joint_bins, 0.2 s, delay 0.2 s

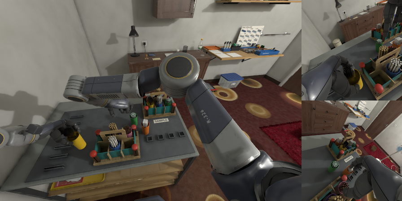R joints -22 109 -114 58 91 -106 137, 496 75 243, 6 3 -100, 43 -90 0, 59, tips 15 10 124, 24 83 125, 6 83 125, -10 40 66, -21 40 59. L joints 93 75 -82 113 88 -63 17, 422 294 197, -4 -34 -94, -99 11 1, 42, tips 15 -17 124, 24 -74 125, 6 -74 125, -10 -42 56, -22 -41 51. Torso joints 599. Base. Camera 116 -11 647, 73 -12 -67, -16 -99 0

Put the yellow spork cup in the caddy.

140 122 122 129 118 153 109 156 128 128 128 128 128 128 128 128 128 128 128 128 128 128 128 118 136 129 152 94 118 196 73 128 128 128 128 128 128 128 128 128 128 128 128 128 128 128 127 128 128 128
